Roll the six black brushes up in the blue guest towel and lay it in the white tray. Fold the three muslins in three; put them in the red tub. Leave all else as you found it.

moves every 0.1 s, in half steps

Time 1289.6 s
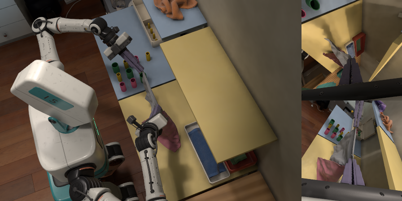C562 R476808406512558581577443529002e476766277 L459807453563561452577443529003e346785503

R510450469 L509448471
R511450465 L511448465
R512450458 L512448461
R515452455 L515450455e550480509
R517452449 L517452449e557472507
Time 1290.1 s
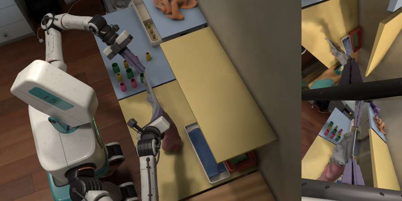C562 R479793396512558581577443529002e469766267 L462792442563561452577443529003e358782506

R521454442 L519454443
R523458436 L522458437
R524462434 L523460433
R524468434 L524466434
R526474435 L525472437
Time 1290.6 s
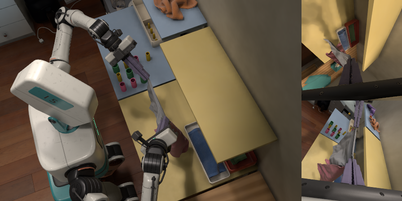C562 R485782379512558581577443529002e460772257 L468782425563561452577443529003e378773506

R525478440 L525476440e560460482
R525482443 L524480441
R523484446 L523484446
R521488450 L521488450
R520492454 L519492456
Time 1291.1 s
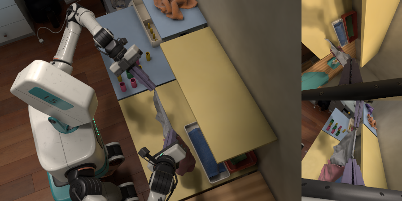C562 R491777364512558581577443529002e454777252 L474777410563561452577443529003e393764500

R518494460 L515494460
R514494468 L512494468
R511496475 L511496475
R510498482 L509498484
R506500490 L505500491
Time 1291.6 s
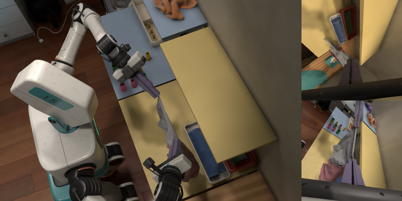C562 R495776356512558581577443529002e451779250 L478775402563561452577443529003e401760496

L501500496
hold
hold
hold
hold
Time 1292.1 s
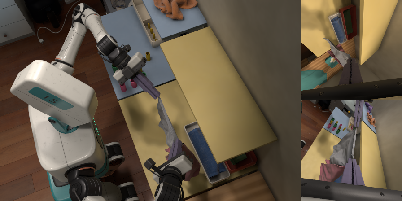C562 R495776355512558581577443529002e451779250 L478775401563561452577443529003e402760496

hold
hold
hold
hold
hold
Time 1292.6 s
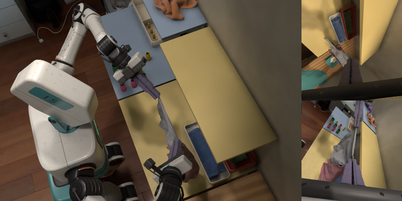C562 R495776355512558581577443529002e451779250 L478775401563561452577443529003e402760496

hold
hold
hold
hold
hold
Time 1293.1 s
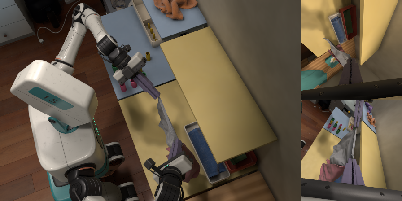C562 R495776355512558581577443529002e451779250 L478775401563561452577443529003e402760496

hold
R498500496 L497500497
R495500493499500502500 L493500496500500503500
R488500490497500503500 L488500492499500504500
R482498487498500506500 L482500490498500506500
R476498485496500507500 L476500488496500507500
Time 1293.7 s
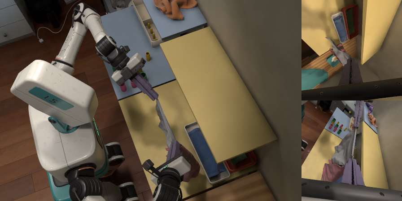C562 R493776354511559580579446529002e450779249 L476776400562562452578445530003e402759495

R473500482495500509500 L473500485497500510500
R470502483497500510500 L469502484495500512500
R469504481495500512500 L467502483495500512500e495486496
R467504483495500512500 L466502484497500513500
R468506486495500512500 L468508486498500512500
